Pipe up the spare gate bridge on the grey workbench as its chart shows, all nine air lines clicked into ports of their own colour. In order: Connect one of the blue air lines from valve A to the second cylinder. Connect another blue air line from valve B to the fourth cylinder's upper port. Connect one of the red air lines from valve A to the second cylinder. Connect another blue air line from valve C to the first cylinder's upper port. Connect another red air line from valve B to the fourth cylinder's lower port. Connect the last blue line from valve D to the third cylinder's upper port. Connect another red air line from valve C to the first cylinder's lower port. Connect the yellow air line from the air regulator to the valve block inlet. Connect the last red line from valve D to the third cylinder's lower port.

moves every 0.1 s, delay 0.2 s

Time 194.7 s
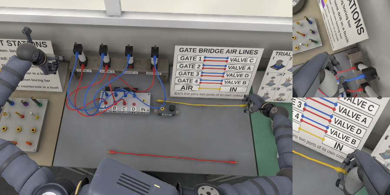C567 R623782359473596501504500600002t517535606i518558607m507545563r490542556l478542551e621710261 L402730392565565539570429503006t517468607i518437608m506457574r490460566l479461560e364683297

R497453493499500485500t502516491i503484490
R495452493500500486500t503518490i504483489
R494451494500500487500
R493451494499500488500t503519489i503482488
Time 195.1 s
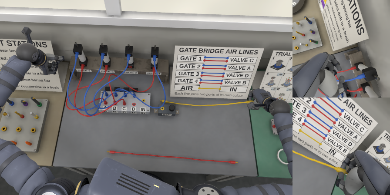C567 R623762355498600500504500600001t517536605i519558607m507545563r490543556l478542550e624700252 L402730392565565539570429503006t517468607i518437608m506457574r490460566l479461560e364683297

R492451494498500489500
R493452493499500489500
R491456492499500490500
R490459490499500492500
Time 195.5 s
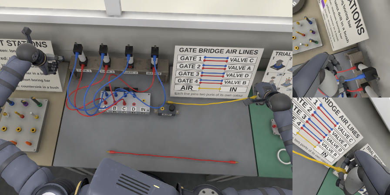C567 R621740352517599500504500600001t517536605i519558607m507545563r490543556l478542550e625696249 L402730392565565539570429503006t517468607i518437608m506457574r490460566l479461560e364683297

R489464489499500495500
R488469488499500496500
R487471487499500497500
R487471486500500497500
